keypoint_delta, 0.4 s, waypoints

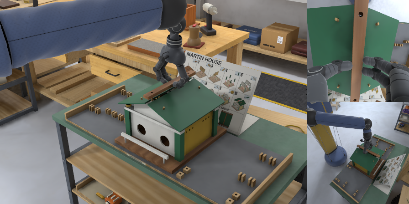R 50 691 1391, -8 99 7, -73 -11 67, 23, tips 0 -25 158, 15 21 160, -15 21 160. Base. Camera 968, -1 49 87, 100 3 0

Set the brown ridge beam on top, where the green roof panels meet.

R498501499490498509512501490t500507497i500495498m500495498 B500500500
